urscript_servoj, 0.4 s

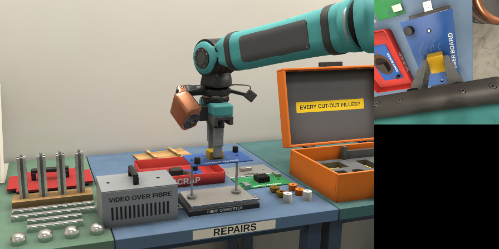R joints -12 -6 108 0 78 -67, 579 114 138, 0 0 -100, -98 18 0, 29. Camera -357 670 454, 87 -45 -23, -46 -89 0
servoj([-0.2174, -0.1057, 1.8912, -0.0034, 1.3532, -1.1761])
rq_move(187)

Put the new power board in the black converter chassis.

servoj([-0.2173, -0.1046, 1.8993, -0.0033, 1.3444, -1.1762])
rq_move(211)
